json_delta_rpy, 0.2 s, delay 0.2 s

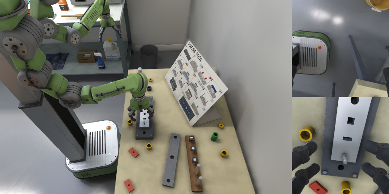R 440 -246 96, 1 0 -100, 100 0 1, 62, tips 18 -39 147, 18 39 146, -18 40 147, -18 -40 147. L 316 428 161, 0 0 -100, 100 8 0, 126, tips 18 74 147, 18 -74 147, -18 -74 147, -18 74 147. Base. Camera 417 -811 927, 6 63 -77, 99 -16 -5

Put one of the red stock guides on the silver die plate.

{"right": {"position": {"x": -21.1, "y": -48.0, "z": 5.1}, "rotation": {"roll": -0.2, "pitch": 0.0, "yaw": 10.9}, "grip": 0.50}, "left": {"position": {"x": 0.2, "y": -0.3, "z": 0.1}}}
